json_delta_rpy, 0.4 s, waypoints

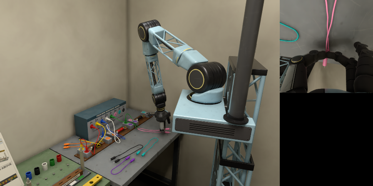R 316 -449 39, -13 -21 -97, 7 -98 20, 0, tips 0 -11 158, 30 95 176, 0 8 160, -30 94 176. Base. Camera 78 1042 832, 26 -91 -32, -96 -28 1

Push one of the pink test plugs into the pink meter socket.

{"arm": {"position": {"x": 18.9, "y": 0.4, "z": 49.8}, "rotation": {"roll": 1.8, "pitch": 5.5, "yaw": 11.3}, "thumb": {"thumb_x": 0.0, "thumb_y": 20.6, "thumb_z": -15.9}, "index": {"index_x": 0.0, "index_y": -0.4, "index_z": 0.1}, "middle": {"middle_x": 0.0, "middle_y": -32.1, "middle_z": -26.2}, "ring": {"ring_x": 0.0, "ring_y": -0.3, "ring_z": 0.1}}, "base": {"forward": 0.1, "left": 0.0, "turn_left": 0.0}}
